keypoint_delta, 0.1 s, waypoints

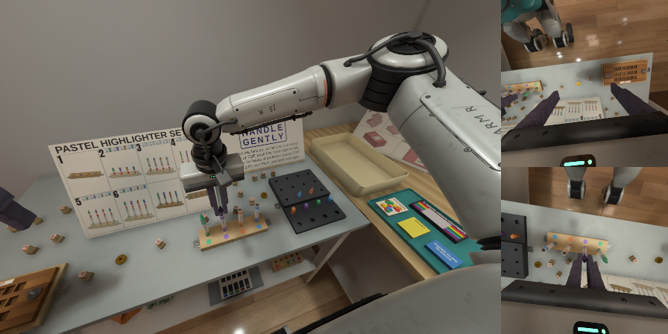R -82 396 265, 0 100 0, -95 -1 -31, 11. L -398 219 107, 0 100 0, -94 0 -33, 128. Base. Head -19 42. Camera 1312, 0 67 74, 100 0 0

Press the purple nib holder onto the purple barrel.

R500511500490500496510500503 L500501499 B500500500 E501500
